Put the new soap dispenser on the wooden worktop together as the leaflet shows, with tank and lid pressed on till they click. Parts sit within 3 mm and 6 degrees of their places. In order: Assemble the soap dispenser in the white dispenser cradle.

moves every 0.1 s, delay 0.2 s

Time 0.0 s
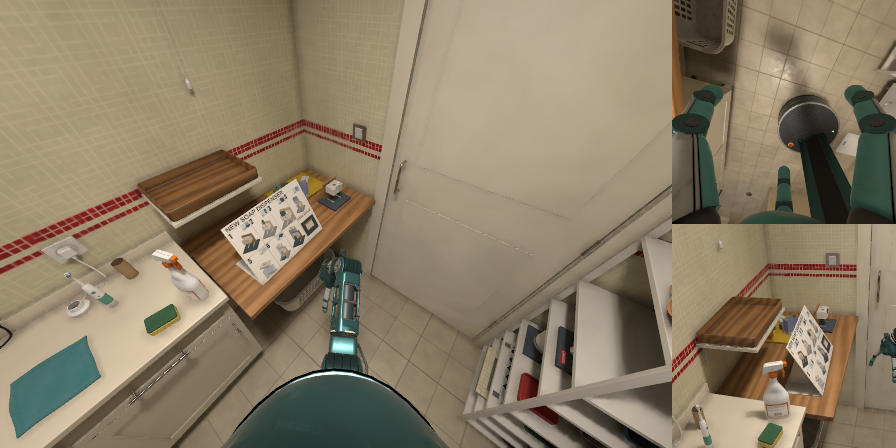C545 R497695356500600501562501421148t500416653i573542653m427542653e502644276

hold
R497492499503499500500t500506500i495497500m505497500
R493480497506497500500t500512500i490494500m510494500
R486468494510495500500t500511500i490494500m510494500
R478460492513494501500t500509500i491495500m509495500
R474456491515493501500t500506500i491495500m509495500
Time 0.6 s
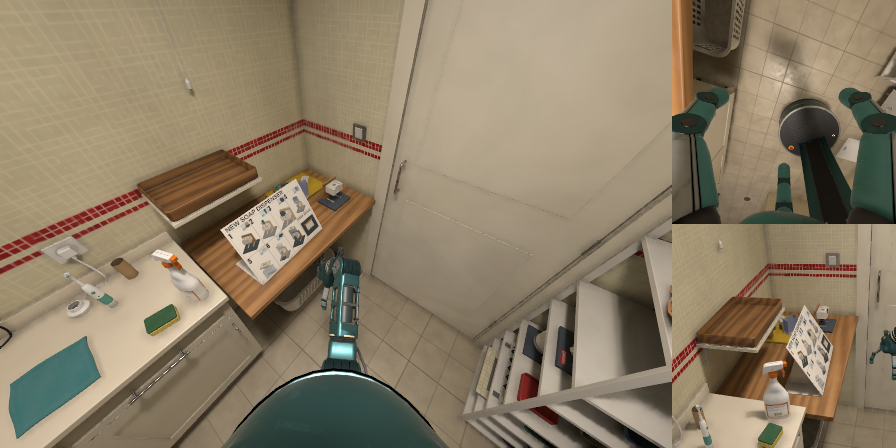C545 R495689355500600508564506424134t500425653i565538653m435538653e502645273

R472455490515492501500t500505500i491495500m509495500
R471456490515493501500t500505500i491495500m509495500
R471458490515493501500t500507500i491495500m509495500
R473463491514493501500t500508500i491495500m509495500
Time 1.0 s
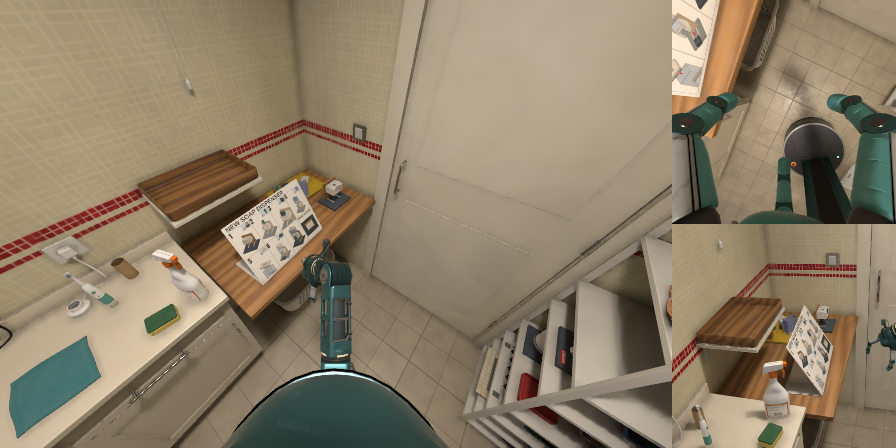C545 R484670352497595531572523435112t500433653i554531653m446531653e499648265

R475469492512494501500t500508500i490494500m510494500
R480478494509496501500t500508500i490494500m510494500
R486489496506497500500t500508500i490494500m510494500
R492497498503498500500t500508500i489494500m511494500
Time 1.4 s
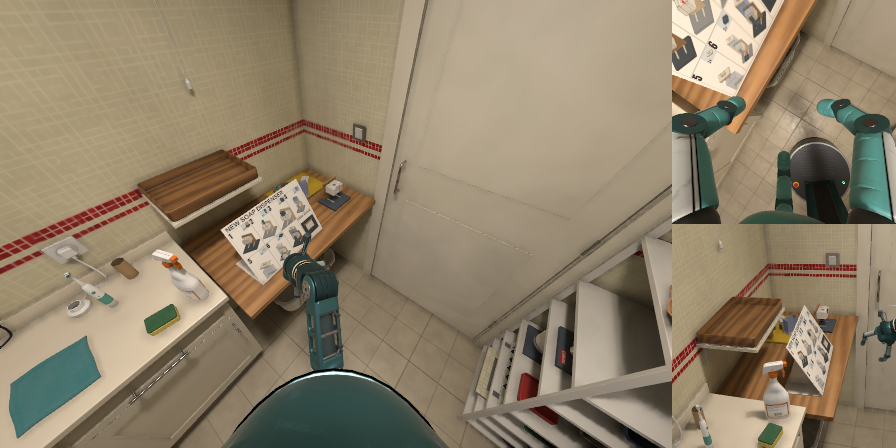C545 R472654349492587549577536448088t500443653i543525653m457525653e497649259

Rt500509500i489494500m511494500
R500500500t500512500i495497500m505497500
Rt500512500i495497500m505497500
Rt500513500
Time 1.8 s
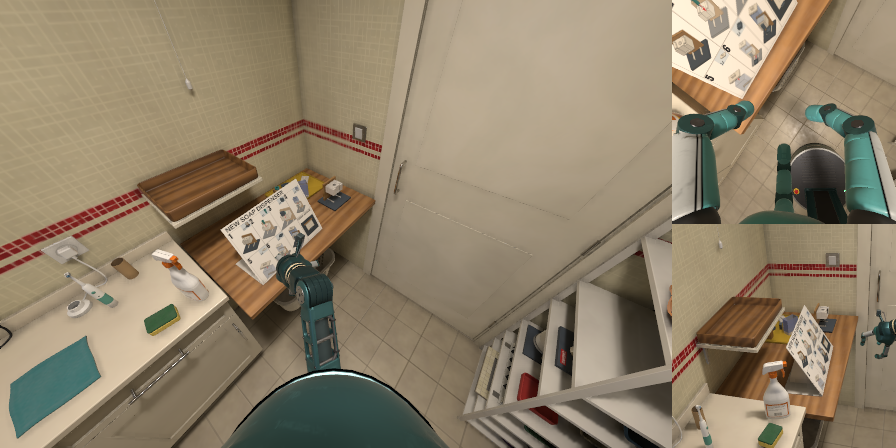C545 R469653348491585552578538451062t500453653i531518653m469518653e497649257

Rt500502499i494497499m506497499 B502500498
Rt500502500i499499500m501499500 B509500492
Rt500503500 B520500483
R500501503500500500500 B531499473
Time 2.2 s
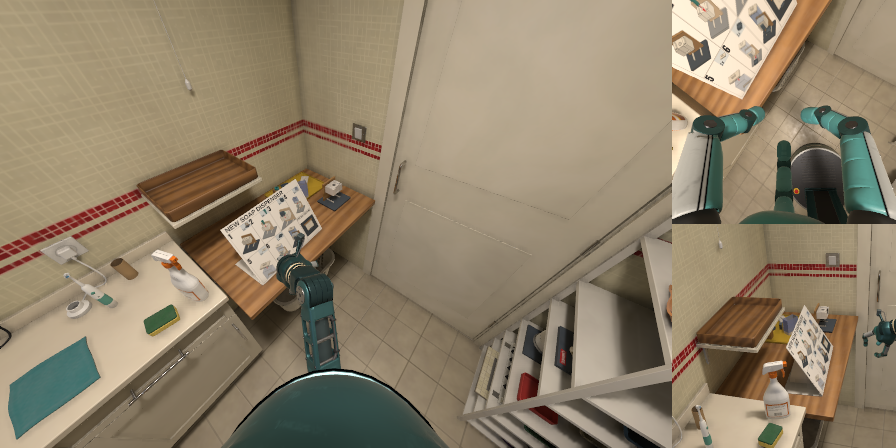C545 R469652348491585552578538451048t500464653i526515653m474515653e497649257

B540499464
R501502505 B548498458
B555498451
R502501501 B560497447
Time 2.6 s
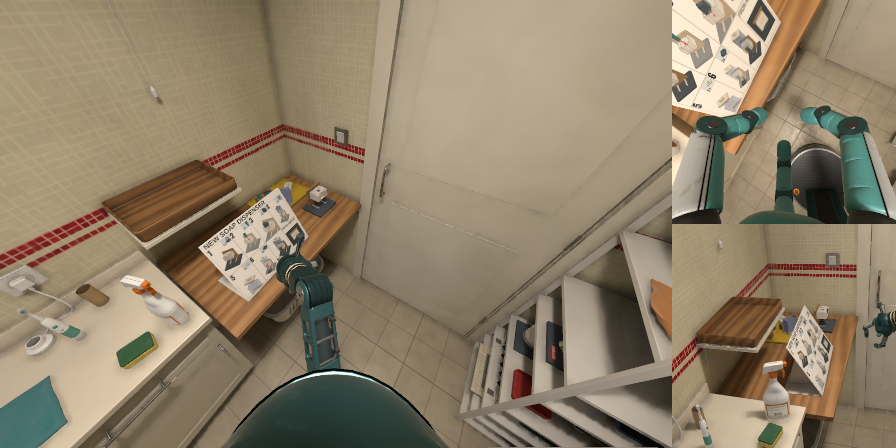C545 R469652348491585552578538451046t500468653i527516653m473516653e497649254

B564497443
B566496442
R501500502 B565496443
B563497446
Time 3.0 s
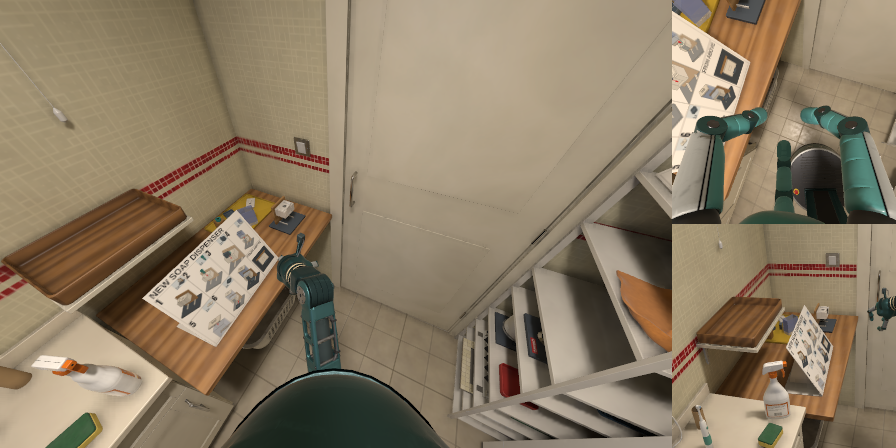C545 R470652348491585552578538451046t500468653i527516653m473516653e497649253

B559497451
B553497454
B546498460
R500499498 B537499469
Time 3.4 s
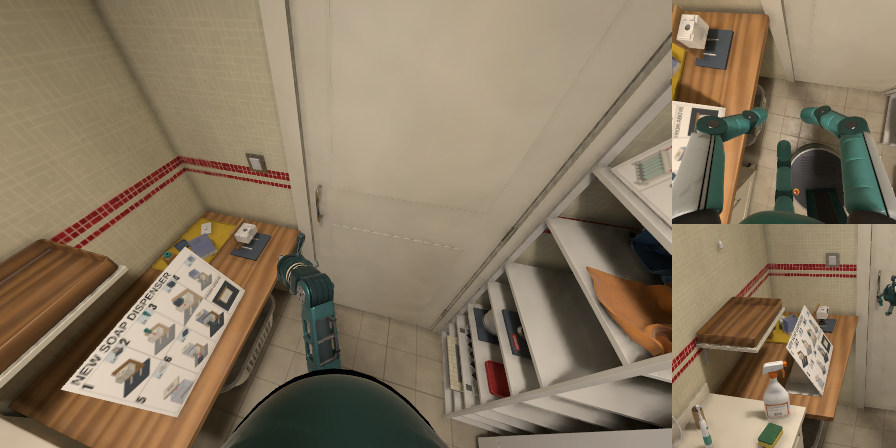C545 R470653348491585552578538451046t500468653i527516653m473516653e497649253

B527499477
R499499497 B516499485
B507499496
R499498496 B505499505
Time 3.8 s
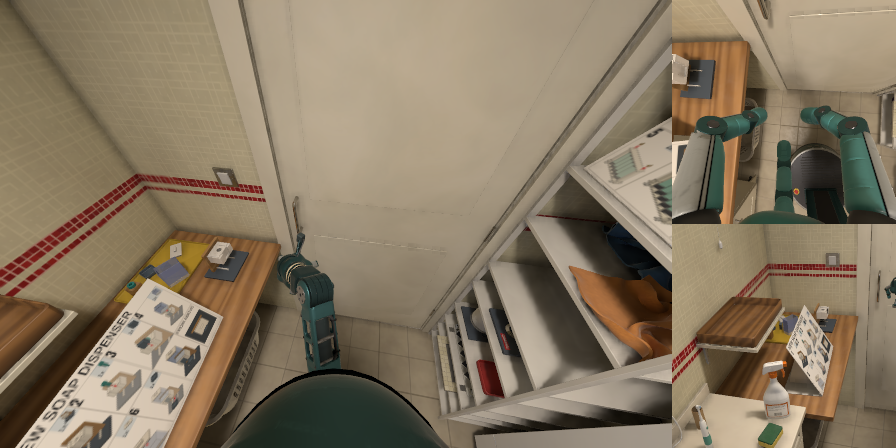C545 R469653348491585552578538451046t500468653i527516653m473516653e497649254

B511500512
B521500520
B530500529
R499503506 B537501538
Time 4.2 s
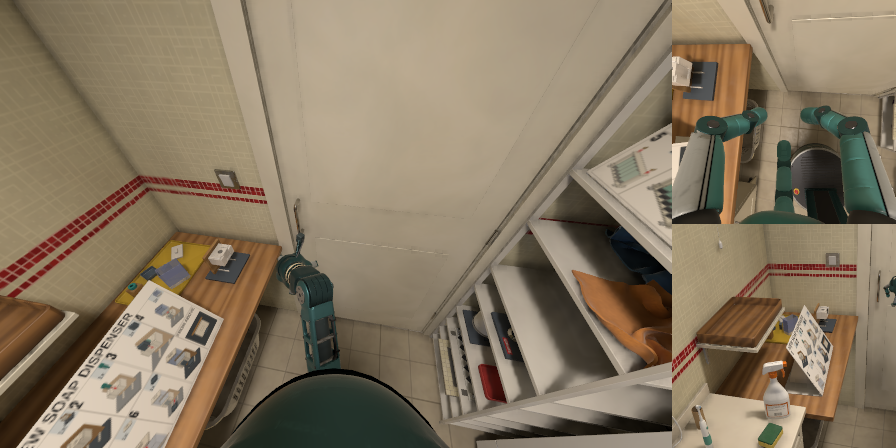C545 R469652349491585553578539451046t500468653i527516653m473516653e497649258

B544501546
B550502551
B556503557
B560504562
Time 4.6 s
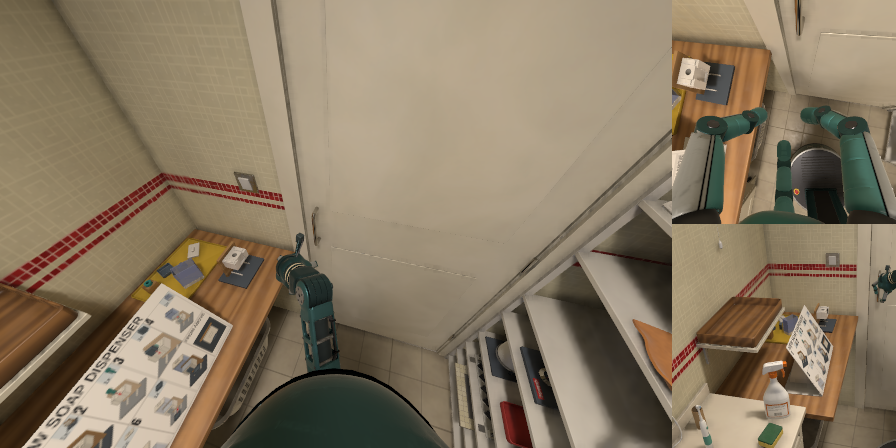C545 R469652348491585552578538451046t500468653i527516653m473516653e497649254

B564504564
R499502503 B567504565
B570505568
B569505569
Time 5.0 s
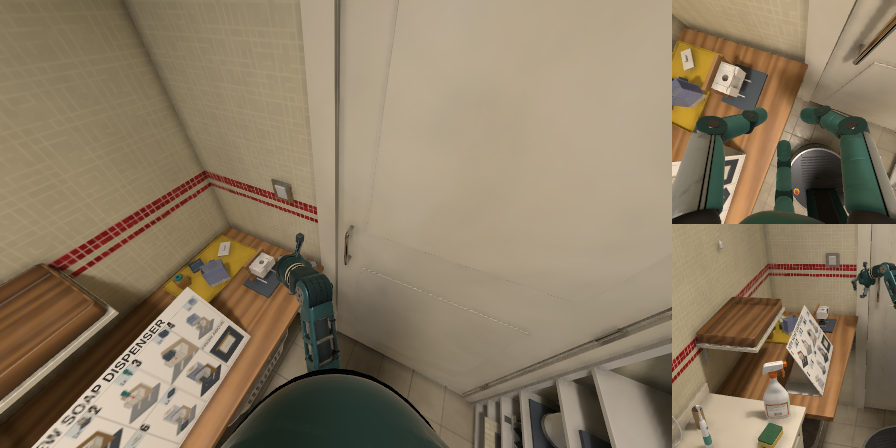C545 R469652348491585552578538451046t500468653i527516653m473516653e497649253

B569505566
B568505564
B566505562
B562504559
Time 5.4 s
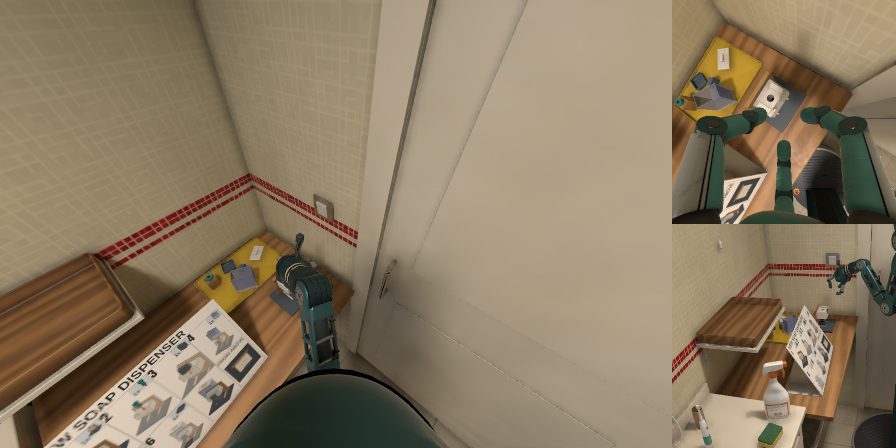C545 R469653348491585552578538451046t500468653i527516653m473516653e497649253

B558504554
B553503550
B547503543
B540502537
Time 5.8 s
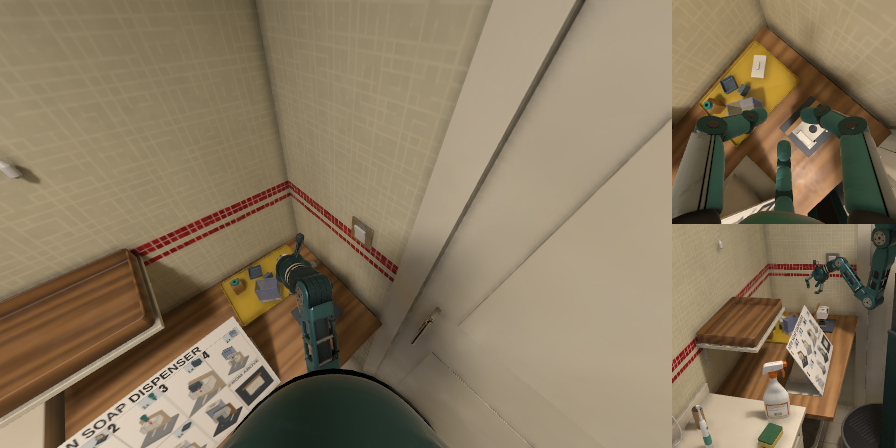C545 R469653348491585552578538451046t500468653i527516653m473516653e497649253

B533502530
B525501522
R501499498 B517501514
B508501507
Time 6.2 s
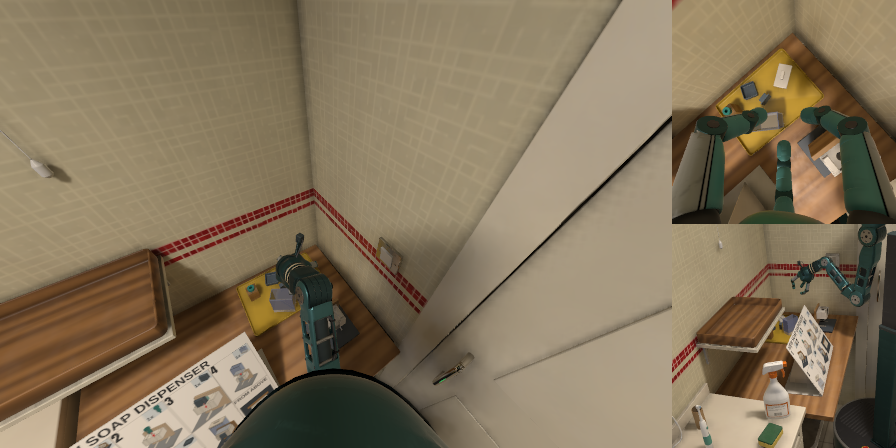C545 R469653347491585552578538451046t500468653i527516653m473516653e497649254

R501498498
hold
hold
hold
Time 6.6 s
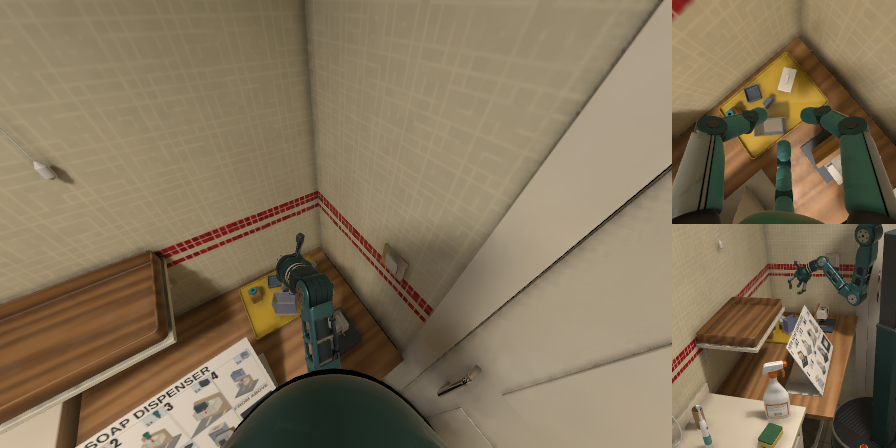C545 R469652348491585552578538451046t500468653i527516653m473516653e497649256

hold
R500501501
hold
hold
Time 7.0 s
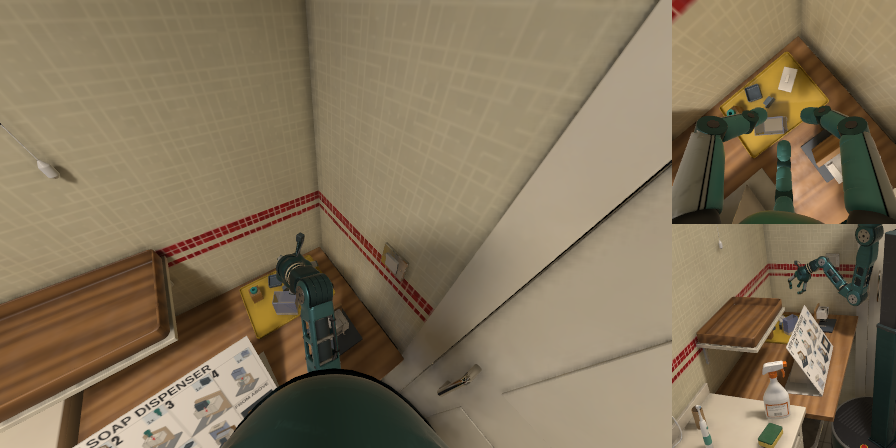C545 R469652348491585552578538451046t500468653i527516653m473516653e497649256

hold
R500500500500500499500 B500500500
R499498502503498495500
R497497504506495490500
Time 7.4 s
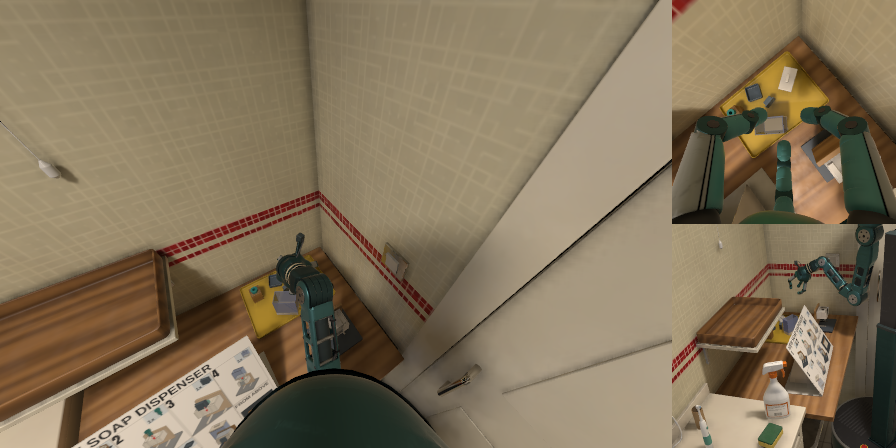C545 R469652348491585552578538451046t500468653i527516653m473516653e497649257

R496498505508493486500
R494499507510492484500
R493501508511491482500
R493503509512490480500
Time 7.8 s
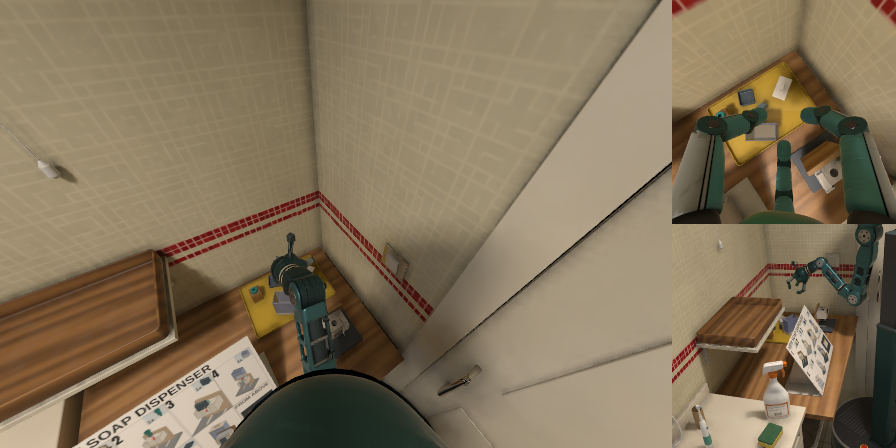C545 R468651350501580560587529461046t500468653i527516653m473516653e496649257

R493504510513488478500
R492505510513487477500
R491505509514486476500
R491506509514486476500
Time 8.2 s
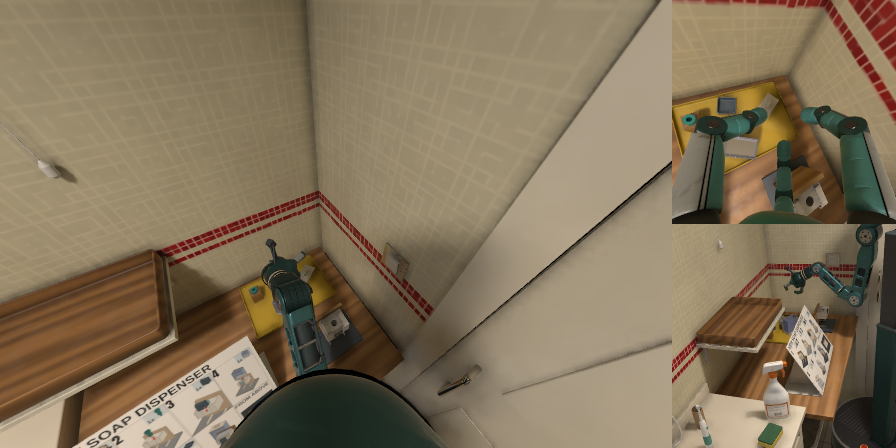C545 R465652355513565575598504480046t500468653i527516653m473516653e495649255

R491507509513486476500
R491507508513485476500
R490507508513484476500
R491507508513484476500
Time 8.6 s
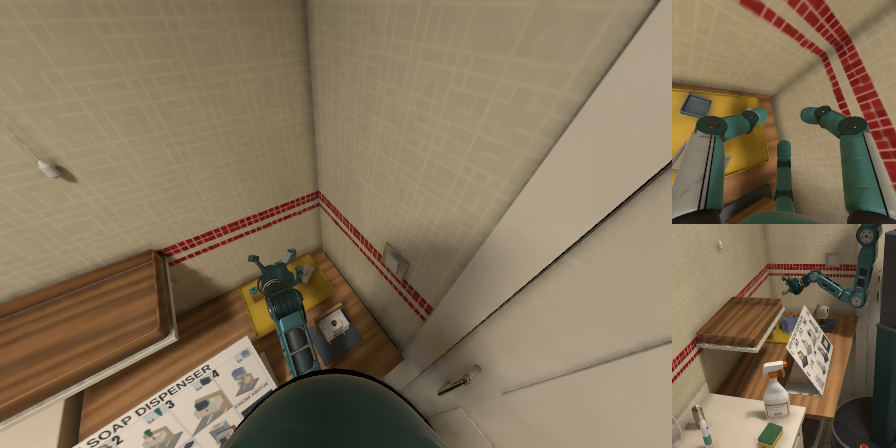C545 R461654359515542589595470498046t500468653i527516653m473516653e495650252

R491507507513484476500
R490508507512484476500
R490508506512483476500
R491507506512483477500
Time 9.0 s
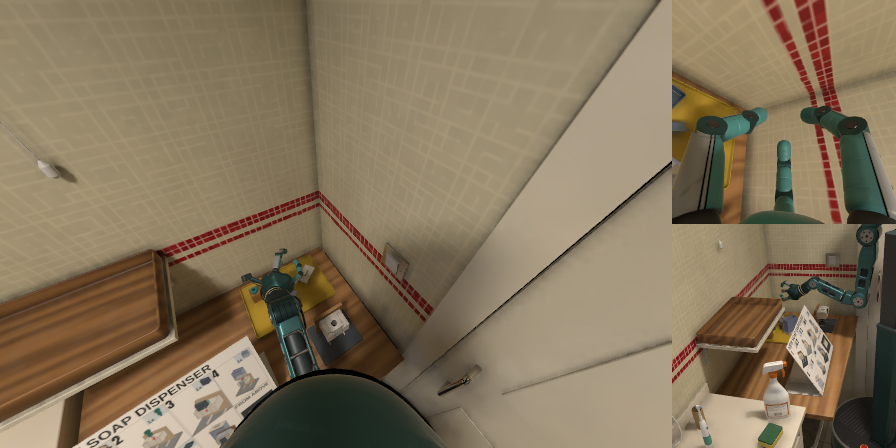C545 R457657363504520598577437510046t500468653i527516653m473516653e496650250

R491508506511483477500
R491507505511482477500
R491507505511482477500
R490507505511482476500
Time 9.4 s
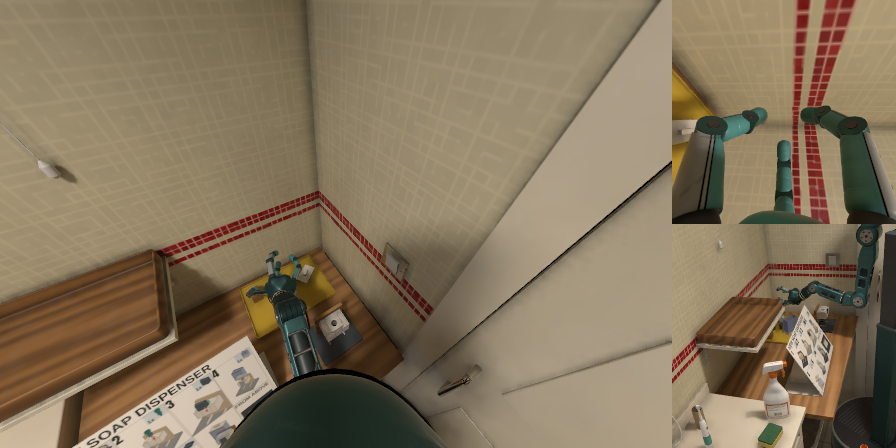C545 R452660365482505598546412513046t500468653i527516653m473516653e496650250

R490507504511482476500
R490507504511481477500
R490507503510481477500
R490507503510481477500
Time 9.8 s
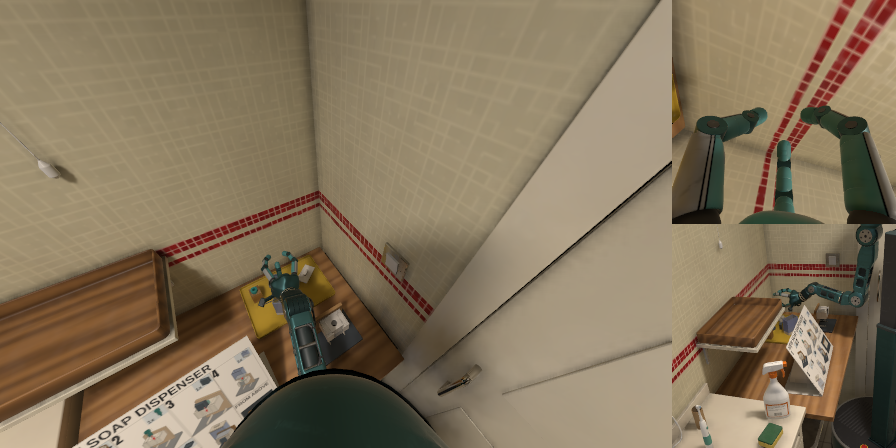C545 R447663367456499590510401504046t500468653i527516653m473516653e495650253

R490507502510481478500
R489506502510480478500
R489506502509480477500
R490506502509480477500
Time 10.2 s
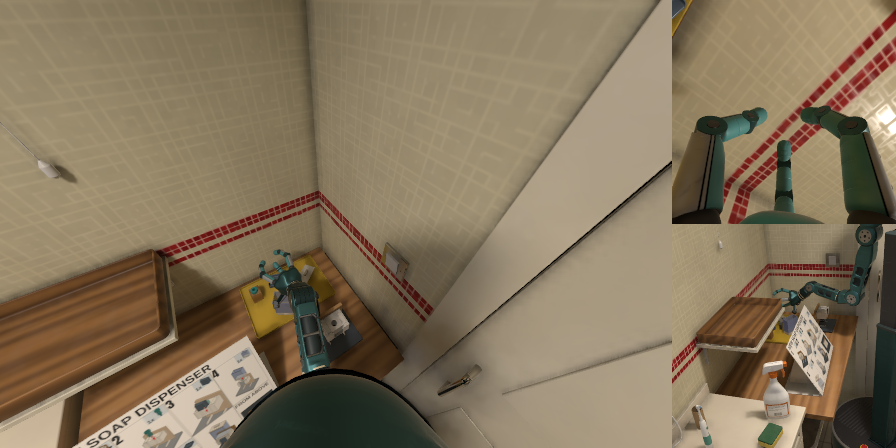C545 R441666368432506573477404486046t500468653i527516653m473516653e495649259

R490506501509480478500
R489506500509480478500
R489506499509480478500
R489506499509480478500
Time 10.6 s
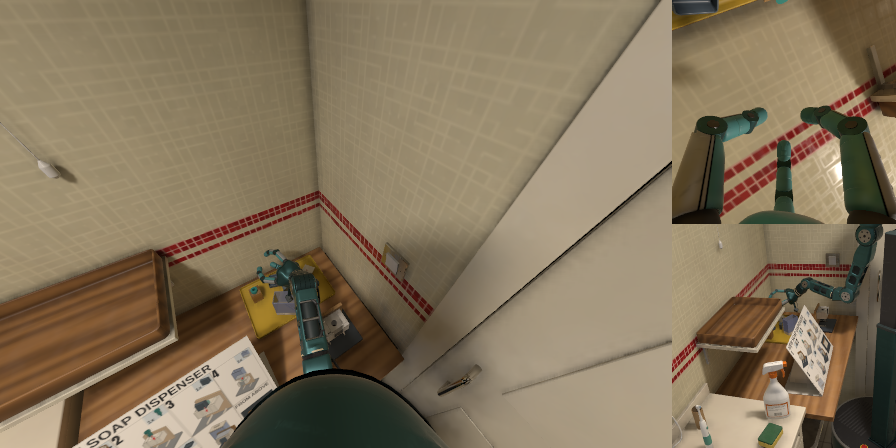C545 R437670368417523552454419462046t500468653i527516653m473516653e493647267

R488505499509479478500
R488505499508479478500
R489506499507479478500
R488506498507479478500
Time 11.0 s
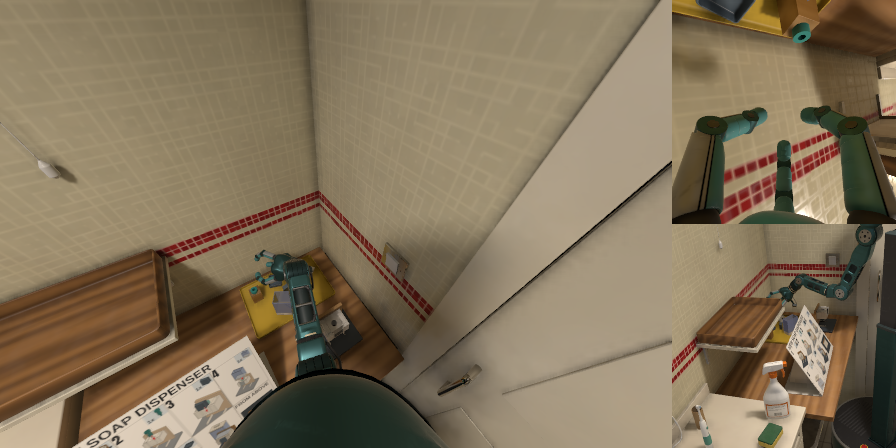C545 R431673367416546529447444437046t500468653i527516653m473516653e490644275

R488506497508478478500
R488505497508478479500
R489505496507478479500
R489506496507478479500
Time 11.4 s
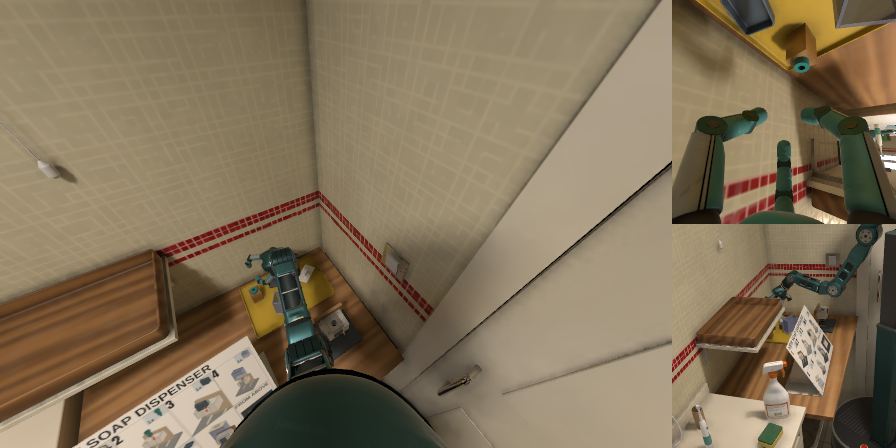C545 R427676365429570510457469415046t500468653i527516653m473516653e484639282

R488506496507478479500
R489506495507478479500
R490507495506479479500
R490507495506479480500
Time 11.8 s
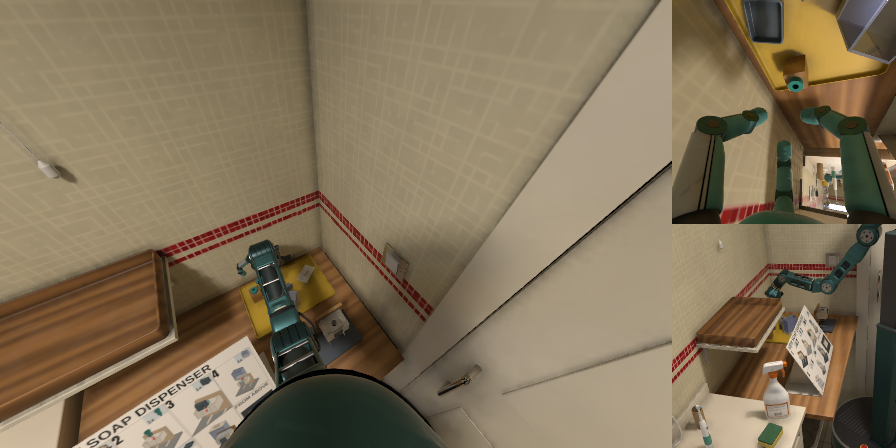C545 R422679363454589499482489402046t500468653i527516653m473516653e477634288

R491507495506481483500
R493507496505483485500
R495507498504485486500
R497507499503487487500
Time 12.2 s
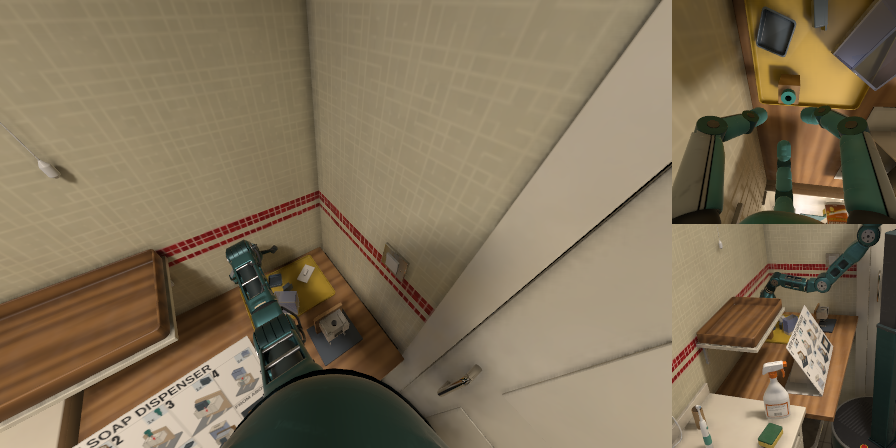C545 R419683361482598497511499401046t500468653i527516653m473516653e469629290

R499508499503490491500
R500508500502494495500
R500505499
R500501500500499500500
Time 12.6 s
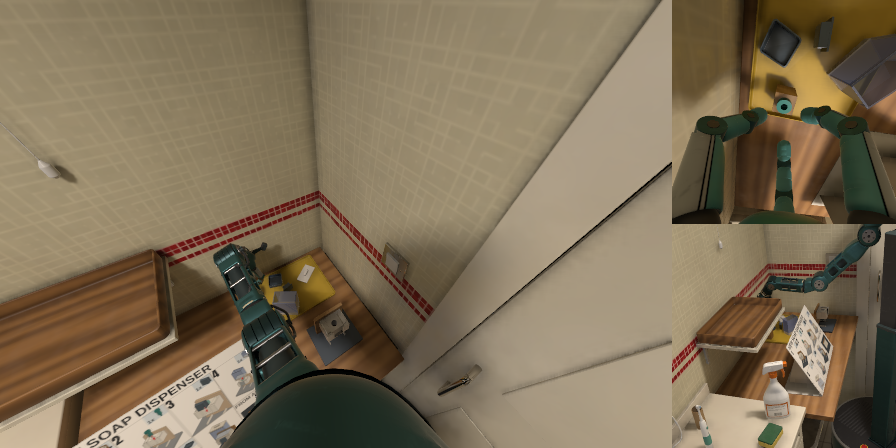C545 R419687360499600500528500404046t500468653i527516653m473516653e464626291

hold
R500500500500500500500
R499502500
R498512499
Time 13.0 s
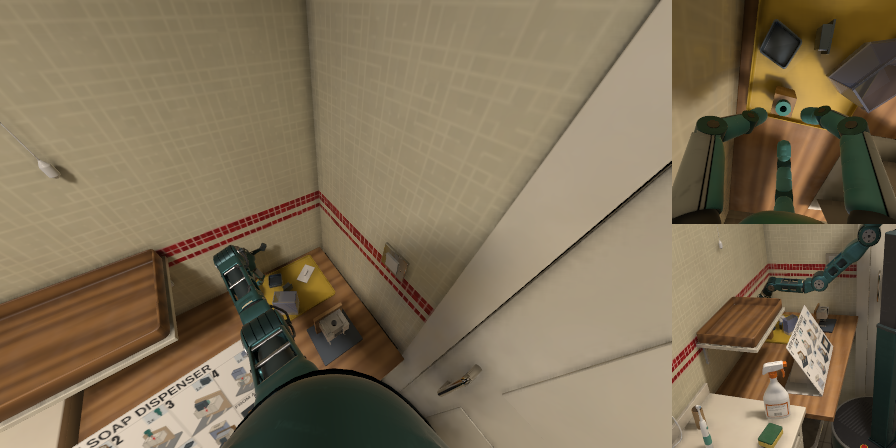C545 R419687361500600500530500405046t500468653i527516653m473516653e463625291

R498522498500499500500
R499525498
R499522499
R499517500
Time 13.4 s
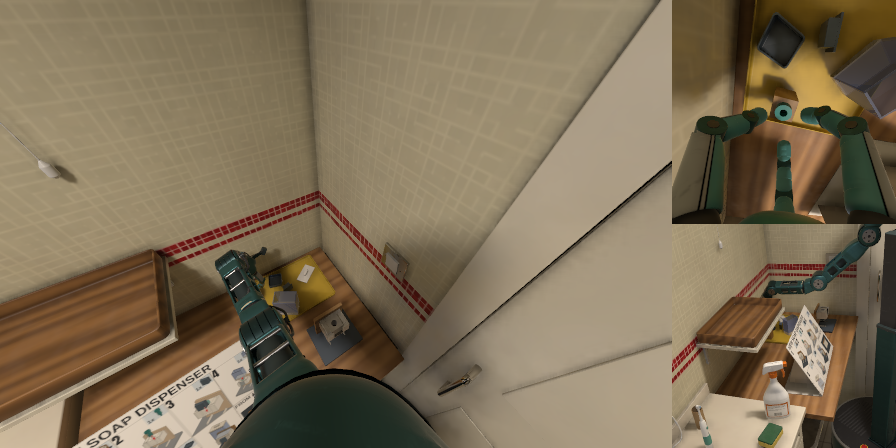C545 R418694360500600500531500405046t500468653i527516653m473516653e462624291

R499513500
R500509500
R500506500
hold
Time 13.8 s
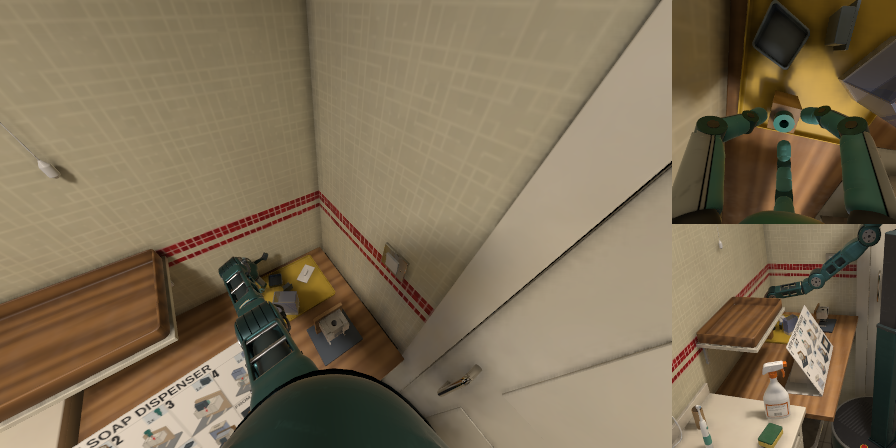C545 R417701360500600500531500405046t500468653i527516653m473516653e461622293

hold
R500500500
hold
Rt500503500i497498500m503498500
Rt500506500i495497500m505497500
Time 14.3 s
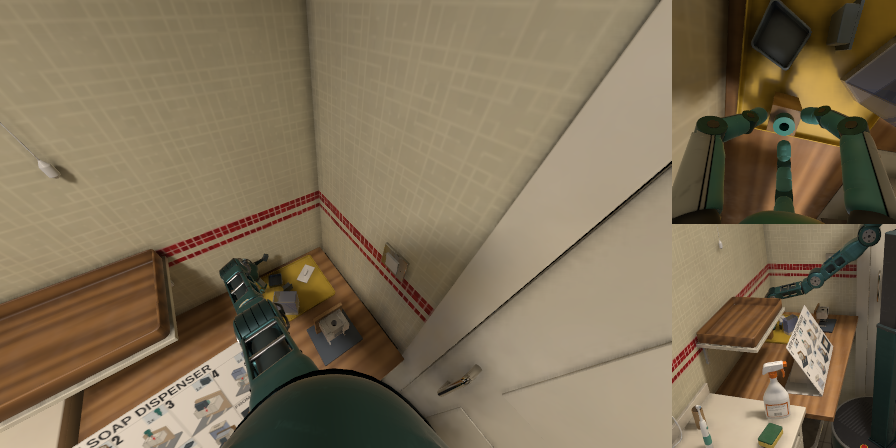C545 R418702360500600500531500405046t500468653i527516653m473516653e460620294

Rm505497500
Rt500506500i495497500m505497500
Rt500506500i495497500m505497500
Rt500506500i495497500m505497500
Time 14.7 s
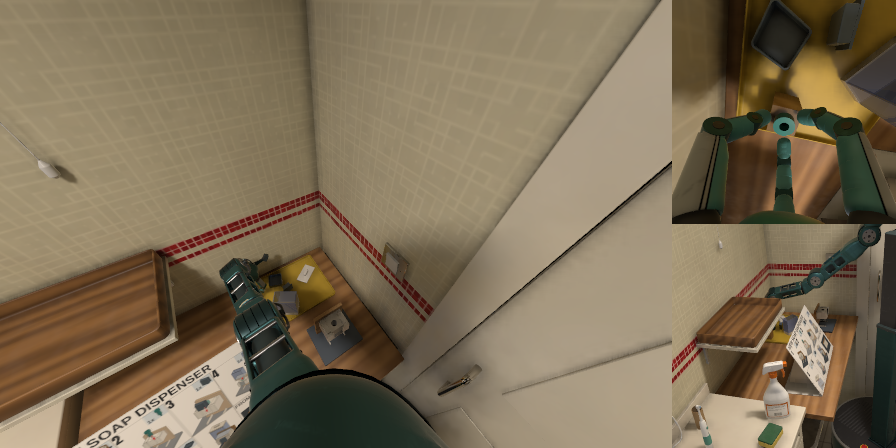C545 R418702360500600500531500405036t500474653i523513653m477513653e460620294

Rt500506500i495497500m505497500
Rt500506500i495497500m505497500
Rt500501499i499499499m506497499
Rt500504498i494497497m505497497
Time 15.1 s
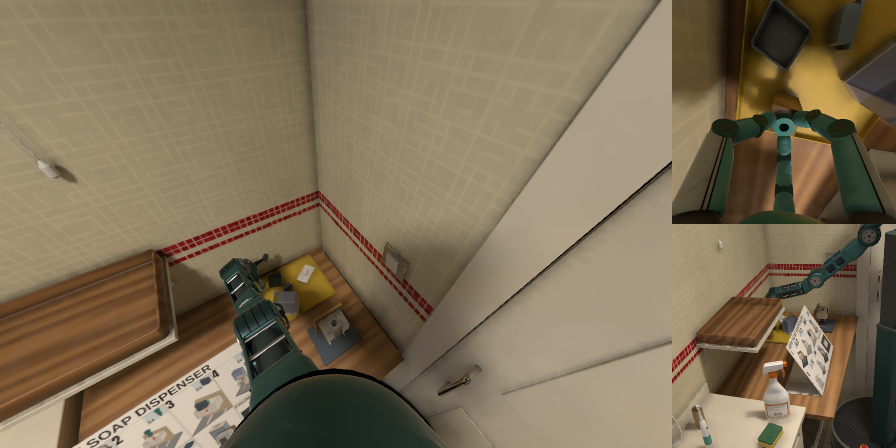C545 R418702360500600500531500405024t500481653i518510653m483510653e460621294

Rt500508496i489494494m510494494
Rm509495495
hold
hold
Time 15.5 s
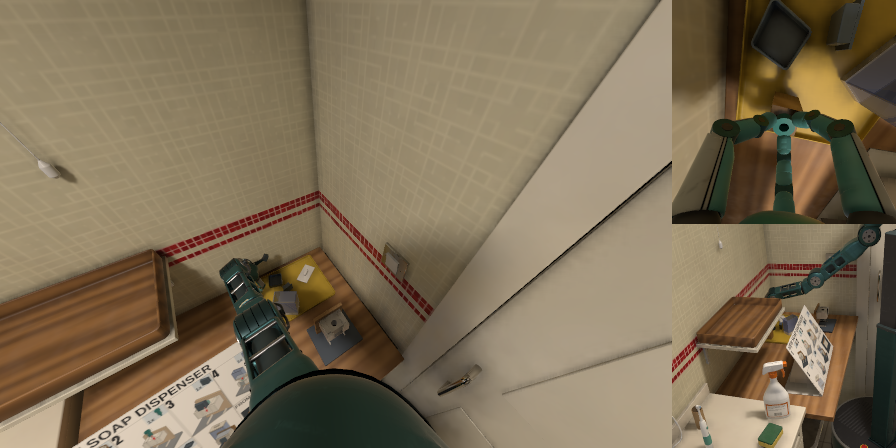C545 R418702360500600500531500405021t500481653i517510653m484509653e460621294

R500495500i491494496
R500489500
R501486500
R500483500
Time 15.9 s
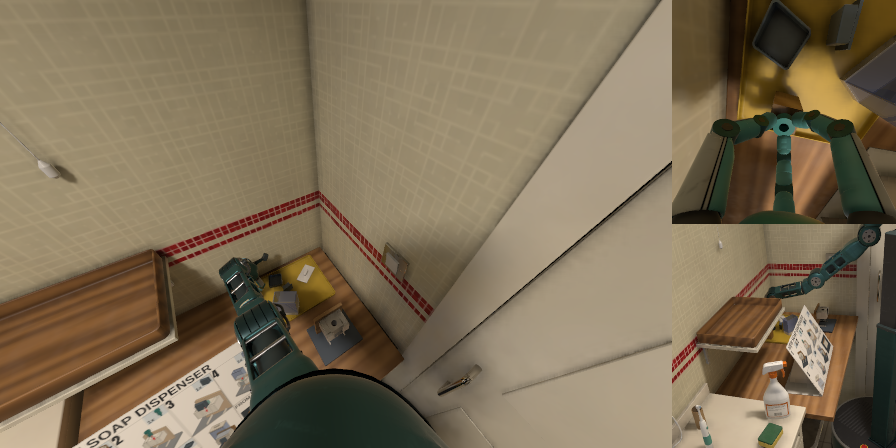C545 R417701360500600500531500405021t500481653i517510653m484509653e460621294

R500480499
R500478499
R501475499500501500500
R505473498500502500500
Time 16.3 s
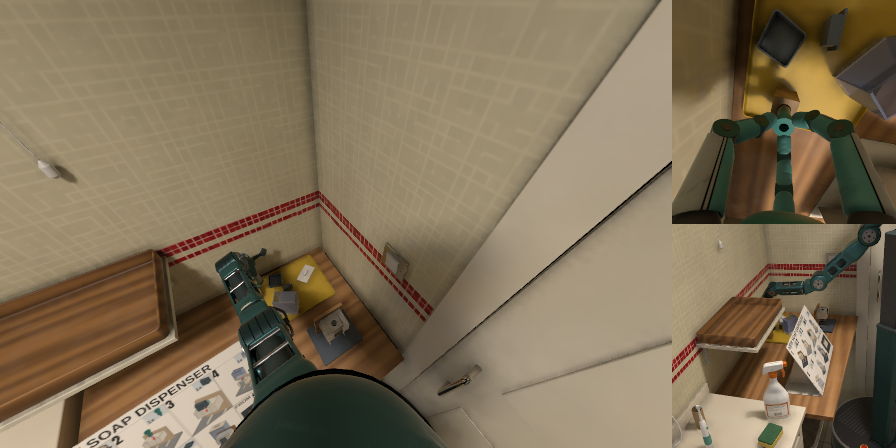C545 R418693360500600500531500405021t500481653i517510653m484509653e462625291

R517471493500506500500
R531471487500510499500t500510496i489493495m510494495
R541476481500512499500t500511495i488492494m511493494
R546481478499513500500i487492493m512493493
